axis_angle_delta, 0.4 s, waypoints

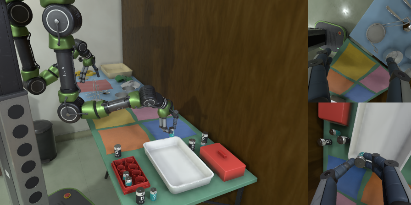R 424 -517 940, 25 -19 -95, -96 9 -27, 17, tips 0 -17 145, 12 17 146, -12 17 146. L 462 202 1026, 0 0 -100, 98 17 0, 126, tips 0 75 145, 12 -74 147, -12 -74 147. Base. Camera -408 -1111 1523, 70 60 -40, 66 -75 3

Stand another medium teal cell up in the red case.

right position: -17.2 2.0 -0.1; rotation: -0.04 0.03 -1.00 10.8; gripper: 0.3; thumb: 0.0 1.1 -0.4; index: 0.0 -1.0 -0.4; middle: 0.0 -1.0 -0.4
left position: 0.0 0.0 0.0
base: 0.0 0.0 0.0
